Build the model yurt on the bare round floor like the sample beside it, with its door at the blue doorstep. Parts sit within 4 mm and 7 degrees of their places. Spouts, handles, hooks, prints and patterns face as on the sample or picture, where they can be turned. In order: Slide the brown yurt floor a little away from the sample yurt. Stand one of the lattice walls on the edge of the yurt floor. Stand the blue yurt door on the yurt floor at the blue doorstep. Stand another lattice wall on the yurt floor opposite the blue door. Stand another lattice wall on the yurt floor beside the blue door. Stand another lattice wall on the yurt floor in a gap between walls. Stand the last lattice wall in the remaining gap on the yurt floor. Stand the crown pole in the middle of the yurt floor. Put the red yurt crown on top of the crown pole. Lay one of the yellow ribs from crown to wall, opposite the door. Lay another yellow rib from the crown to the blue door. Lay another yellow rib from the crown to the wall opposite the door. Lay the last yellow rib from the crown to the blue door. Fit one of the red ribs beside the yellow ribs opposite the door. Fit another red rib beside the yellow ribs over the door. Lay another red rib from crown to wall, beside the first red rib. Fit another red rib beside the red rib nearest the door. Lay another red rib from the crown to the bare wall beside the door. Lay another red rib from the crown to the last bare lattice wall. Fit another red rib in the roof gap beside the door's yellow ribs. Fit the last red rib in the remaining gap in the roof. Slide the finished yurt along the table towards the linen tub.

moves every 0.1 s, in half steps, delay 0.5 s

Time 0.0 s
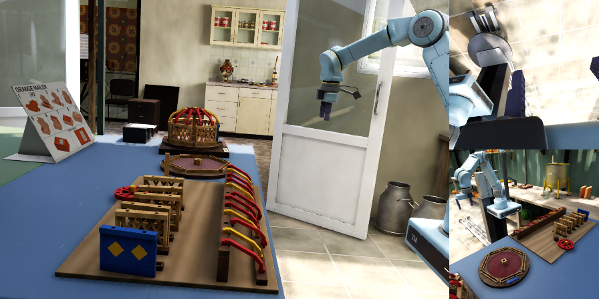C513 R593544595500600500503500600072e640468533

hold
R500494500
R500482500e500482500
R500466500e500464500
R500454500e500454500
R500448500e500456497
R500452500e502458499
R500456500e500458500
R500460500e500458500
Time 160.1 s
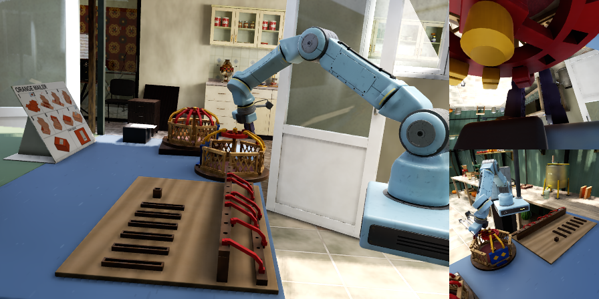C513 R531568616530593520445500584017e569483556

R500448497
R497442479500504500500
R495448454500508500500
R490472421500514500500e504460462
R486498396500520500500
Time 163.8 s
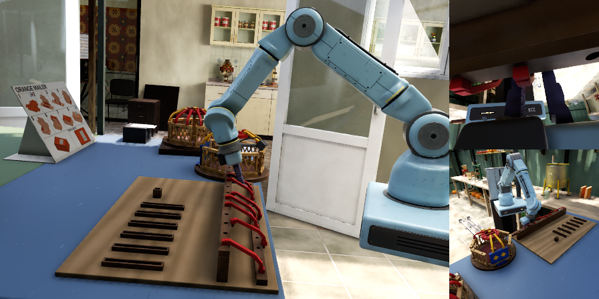C513 R519587527538593499504500600020e551475519

hold
hold
hold
hold
hold
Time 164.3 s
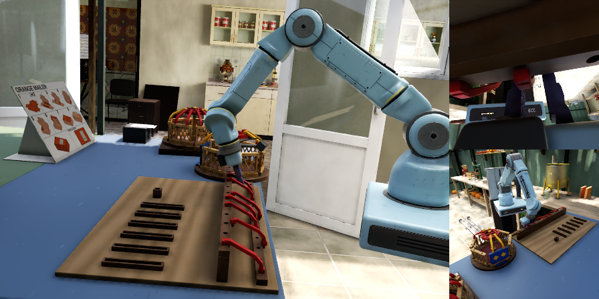C513 R519587527538593499504500600018e551476519

hold
R500484500
R498468501500502500500
R496452514500516500500
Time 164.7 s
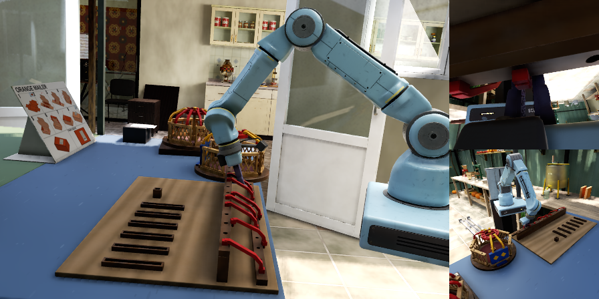C513 R519587527538593499504500600009e551476519

R492446531499534498500
R488454547499552498500
R485468558500564500500
R481478564498568501500
R481480564498570501500
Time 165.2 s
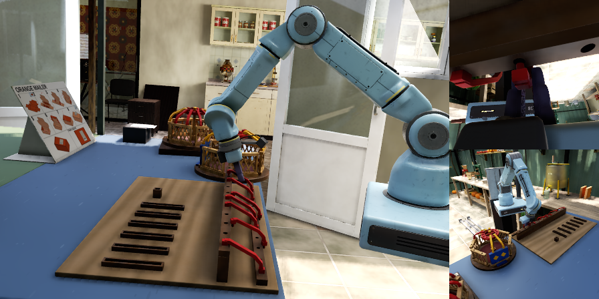C513 R519584527537593499504500600009e552474518

R483482563500568500500
R480482565500568500500
R480482562500568500500
R480482565500568500500
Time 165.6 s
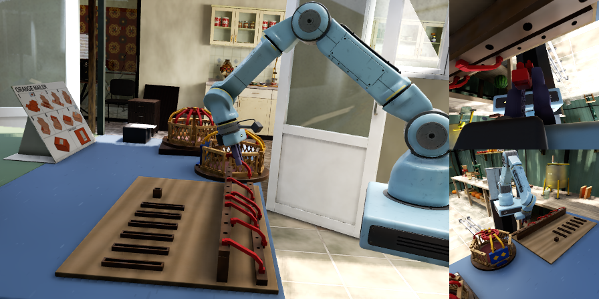C513 R516574537535593486539499592009e556472524

R480482565501568502500
R480482565500568503500
R480480565498568501500
R478482567500568500500
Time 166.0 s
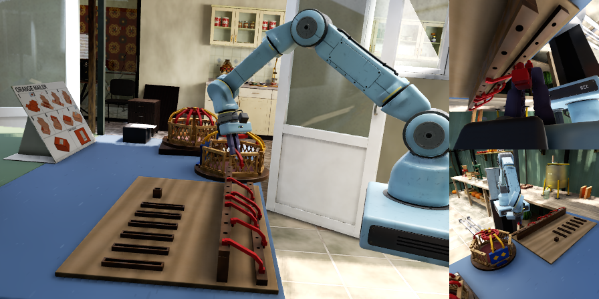C513 R512570553521593468584500554009e558475534

R480482568500568500500
R481482567501568502500
R481482570501568502500
R481484567500566500500
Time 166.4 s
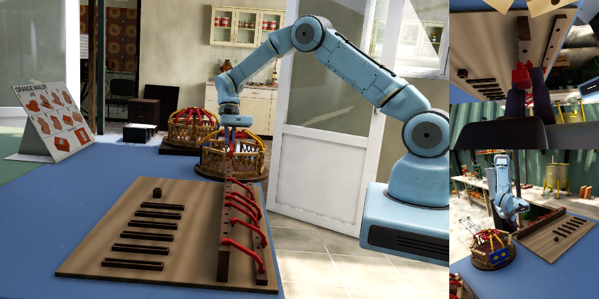C513 R508566565505593463599500512009e560477539

R482488558500556500500
R485492550500548500500
R490502540500540500500
R494510529501530502500
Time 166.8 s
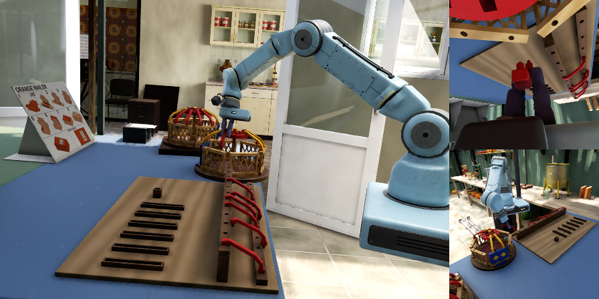C513 R503562580486593466592500461009e561479543

R496512514501514502500
R498508504500504500500
hold
R500502500
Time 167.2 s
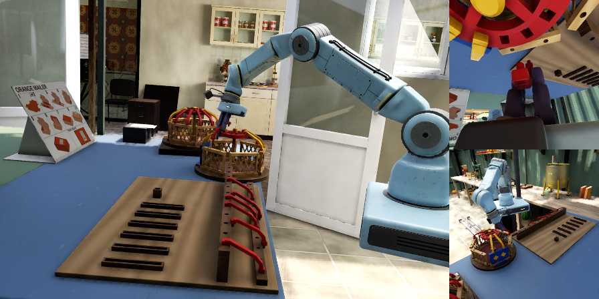C513 R499559593473593475566499425009e560482545

hold
hold
R499502498
R497506497502500499500
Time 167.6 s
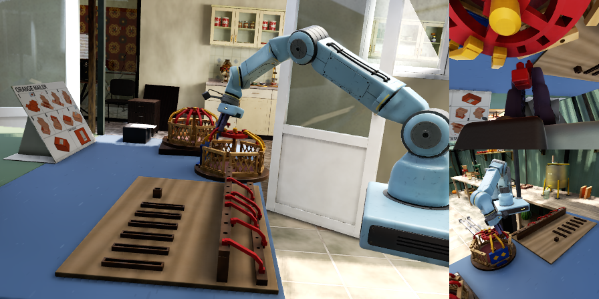C513 R498561597469593479555500417009e560484546

R496508495
R496510495
R495510497500502497500
R495510497
R496510495
R499510498
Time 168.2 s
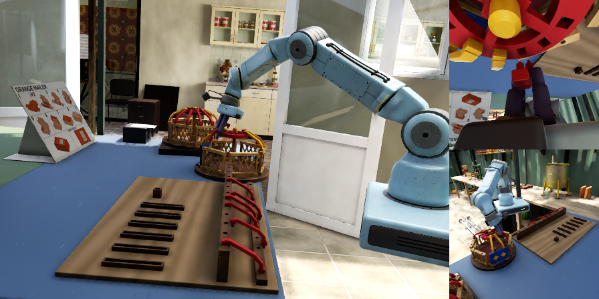C513 R498562597470593480555500417009e559484546

R500512500
R500512500
R500512500
R500508500
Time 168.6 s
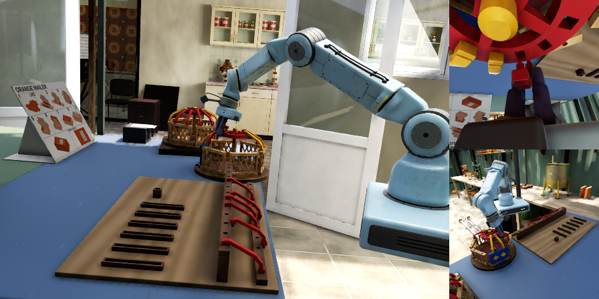C513 R497564596471594480555499416009e558485545

hold
hold
R500500500500500500510
R500500500500500500508
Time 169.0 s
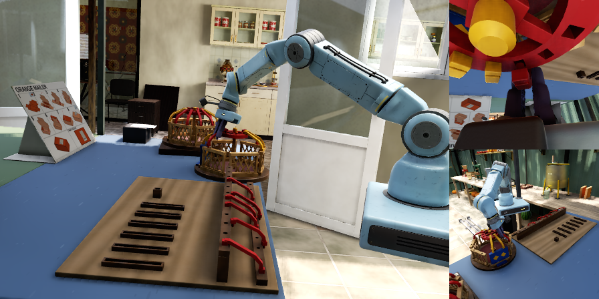C513 R497567595471594480555499416009e557486545

hold
hold
hold
hold
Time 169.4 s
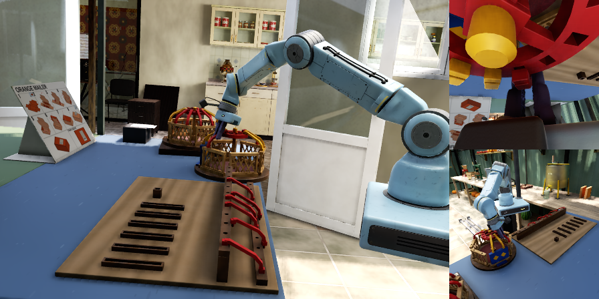C513 R497568595471594480555499416009e557487545

R498492501
R498482504
R498464504
R500452497500496500500
R506460473500480500500
R512478450500460500500
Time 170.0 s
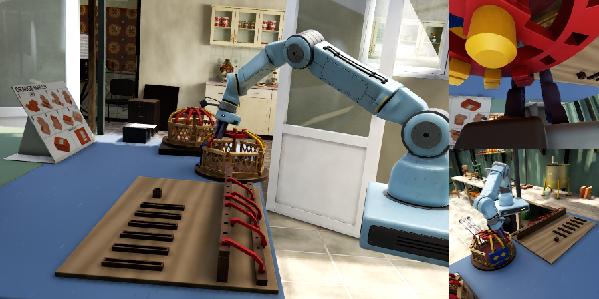C513 R497568595471594480555499416017e557487545

R516498430500444500500
R520508419500436500500
R522514415500432500500
R523514417500430500500
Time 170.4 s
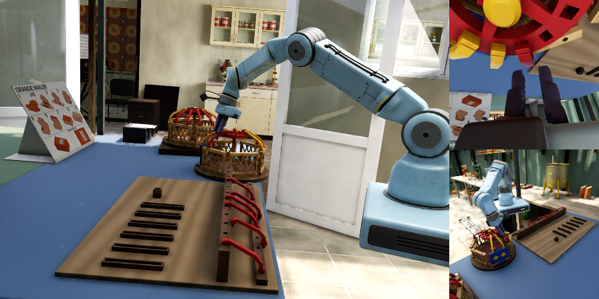C513 R497561596471594480556500417017e558484545

R523518417500430500500
R521516418500432500503
R523516419499434498500
R523516419499432498500
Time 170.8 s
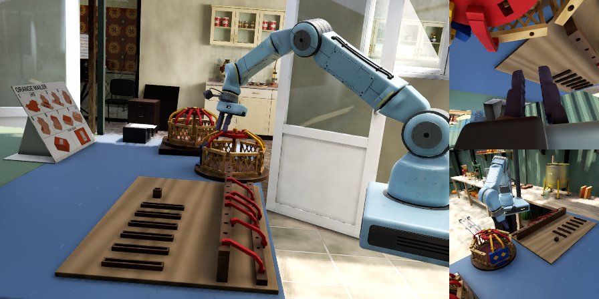C513 R500559582480594471583500443017e560478541

R523516419499430498500
R521514421499432498500
R521514421499434498500
R523516419500432500500
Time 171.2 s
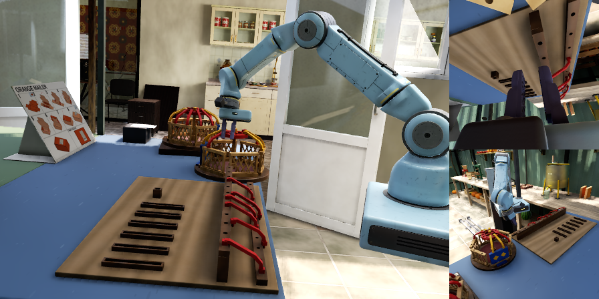C513 R505563564497593465600501492017e561473536

R521516424500432500500
R522516422499430498500e493488464
R519516425500434497500e493490464
R519516425502436499500
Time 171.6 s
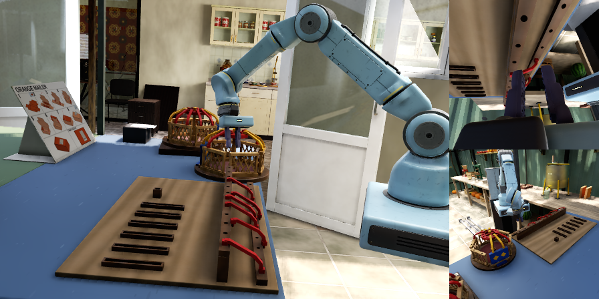C513 R510566546515593467590500543020e560470529

R516516433500442500500
R514516446499450498500
R510520460499462498500
R508524467500472500500
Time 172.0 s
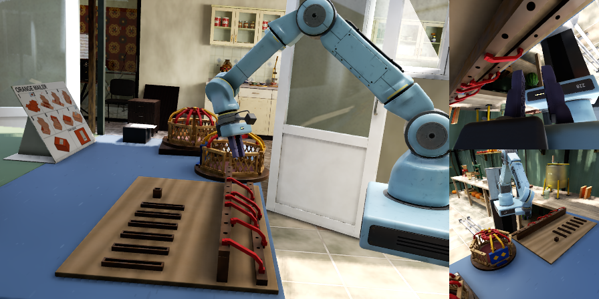C513 R515569529530593478557501582020e558467521

R504520483500484500500
R502512496
hold
hold
